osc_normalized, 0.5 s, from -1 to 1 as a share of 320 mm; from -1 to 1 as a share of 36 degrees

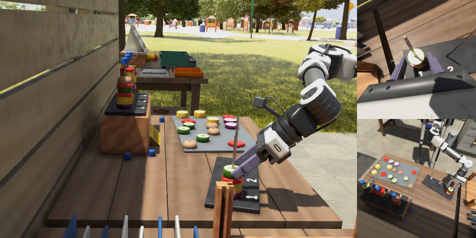R 950 91 81, 61 -37 -71, -51 -86 1, 53. Base. Camera 1359 780 403, -34 -90 -26, -94 34 3

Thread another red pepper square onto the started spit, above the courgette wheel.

[-0.177, -0.017, 0.037, -0.002, -0.005, -0.074, 0.03, 0.000, 0.000, 0.000]
